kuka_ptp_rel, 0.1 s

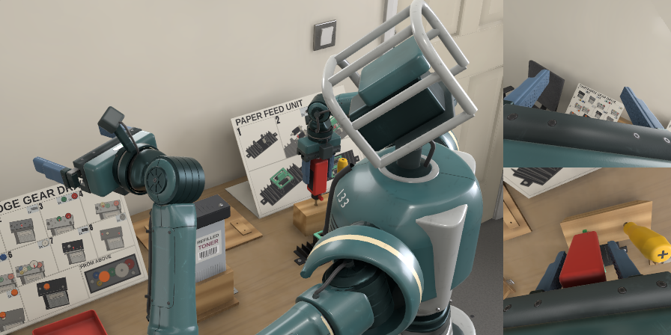R joints 99 93 -118 94 -92 71 42, 337 -555 168, 1 -1 -100, -65 -76 0, 62. L joints 70 59 -10 119 -113 77 29, 474 295 679, 95 -30 -11, -30 -95 7, 110. Torso joints 444. Base. Camera -97 1033 1184, 32 -80 -52, -93 -37 0

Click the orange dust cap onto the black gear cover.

R: PTP_REL {A1 0.55, A2 0.53, A3 1.10, A4 0.53, A5 -0.16, A6 1.66, A7 0.01}
L: PTP_REL {A1 -0.05, A2 0.04, A3 0.06, A4 0.02, A5 0.04, A6 -0.02, A7 0.00}
